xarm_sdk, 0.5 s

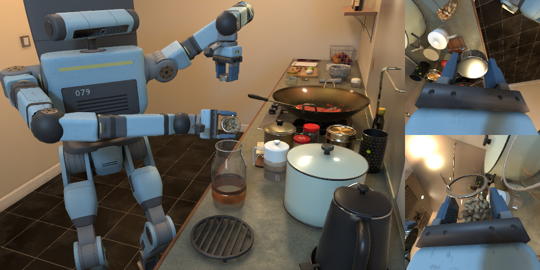R 574 351 246, 54 84 0, 37 -23 -90, 63. L 448 398 380, 0 0 -100, -96 -26 0, 52. Camera 1445 -132 640, -84 36 -40, 41 91 -3
right.set_servo_cartesian([573.9, 350.7, 246.0, -89.9, -25.7, -32.8])
right.set_gripper_position(566)
left.set_servo_cartesian([447.8, 398.1, 379.6, -179.9, -0.1, -74.7])
left.set_gripper_position(469)

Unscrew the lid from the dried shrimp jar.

right.set_servo_cartesian([579.8, 346.6, 254.6, -89.8, -4.3, -32.8])
right.set_gripper_position(478)
left.set_servo_cartesian([447.6, 398.2, 379.5, -179.9, -0.1, -74.7])
left.set_gripper_position(380)
